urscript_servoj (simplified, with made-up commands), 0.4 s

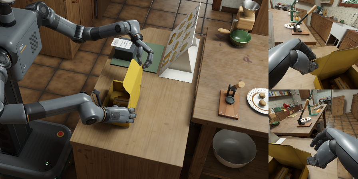R joints 59 84 -60 106 104 -26 46, 654 -205 1007, 5 74 -67, 100 -3 4, 32, tips 16 23 123, 26 71 124, 6 71 124, -15 71 121. L joints 31 30 -7 100 61 -67 39, 668 133 979, -1 -75 -66, -100 5 -4, 0, tips 17 -37 123, 24 -52 123, 6 -51 124, -13 -50 121. Torso joints 595. Base. Camera 861 -1195 2179, -12 69 -72, 98 21 4
right: servoj([1.0329, 1.4627, -1.0525, 1.8541, 1.8222, -0.4461, 0.8018])
right: rq_move(171)
right: set_thumb([0.016, 0.023, 0.123])
right: set_index([0.026, 0.071, 0.124])
right: set_middle([0.006, 0.071, 0.124])
right: set_ring([-0.015, 0.071, 0.121])
left: servoj([0.5442, 0.5231, -0.1216, 1.7373, 1.0601, -1.1771, 0.6786])
left: rq_move(255)
left: set_thumb([0.017, -0.037, 0.123])
left: set_index([0.024, -0.052, 0.123])
left: set_middle([0.006, -0.051, 0.124])
left: set_ring([-0.013, -0.050, 0.121])
set_torso([0.595])
set_base([0.000, 0.000, 0.0000])

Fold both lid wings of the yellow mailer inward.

right: servoj([1.0407, 1.3977, -1.1337, 1.8734, 1.6161, -0.3720, 0.9743])
right: rq_move(199)
right: set_thumb([0.016, 0.028, 0.123])
right: set_index([0.026, 0.067, 0.124])
right: set_middle([0.006, 0.064, 0.125])
right: set_ring([-0.015, 0.065, 0.121])
left: servoj([0.5443, 0.5232, -0.1219, 1.7388, 1.0596, -1.1780, 0.6806])
left: set_thumb([0.018, -0.050, 0.119])
left: set_index([0.024, -0.046, 0.120])
left: set_middle([0.006, -0.045, 0.121])
left: set_ring([-0.013, -0.049, 0.121])
set_base([0.000, 0.000, -0.0001])
